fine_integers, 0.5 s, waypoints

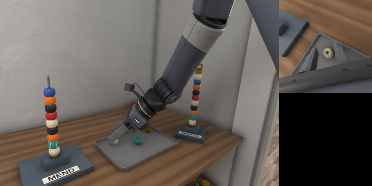R 580 31 42, 45 55 -70, 77 -63 1, 38. Base. Camera 104 268 314, 80 -55 -24, -56 -83 4
58017,3084,4222,-23803,-11297,-9947,3823,0,0,0

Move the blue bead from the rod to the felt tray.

52489,14987,19736,-23393,-11864,-9793,4189,-16,8,2
